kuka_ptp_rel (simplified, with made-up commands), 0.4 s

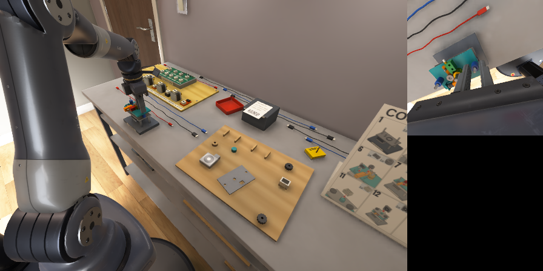R joints -34 36 77 0 67 53, 465 276 106, 1 0 -100, -31 -95 0, 20. Torso joints 438. Base. Camera 99 -297 522, 60 44 -67, 59 -81 0

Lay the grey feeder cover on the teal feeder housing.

PTP_REL {A1 1.38, A2 -3.82, A3 -1.23, A4 0.02, A5 5.04, A6 -1.42}
